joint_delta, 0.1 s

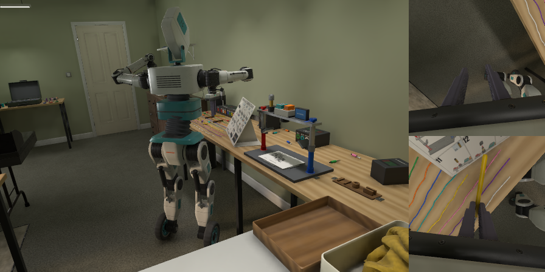R joints 89 32 -99 111 -94 82 5, 400 -104 134, 0 0 -100, -96 28 0, 8. L joints 103 77 -75 109 -78 114 -128, 371 400 337, 0 0 -100, 29 -96 0, 39. Torso joints 384. Base. Camera -1469 -812 576, 88 38 -29, 37 -93 -7

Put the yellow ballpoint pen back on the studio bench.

R486469495461491487404492 L500500500499500500499500 B500500500
